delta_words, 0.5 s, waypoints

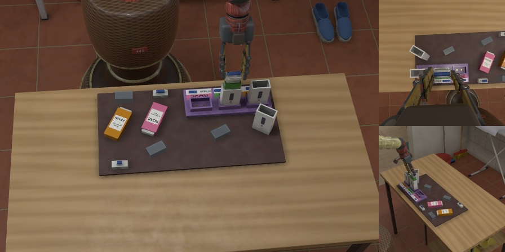R 186 1418 1026, 3 96 -28, -100 0 -10, 48. Camera 2442, 3 86 51, 100 -4 0

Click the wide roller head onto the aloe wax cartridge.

R right 1 down 4 away 1 close 11
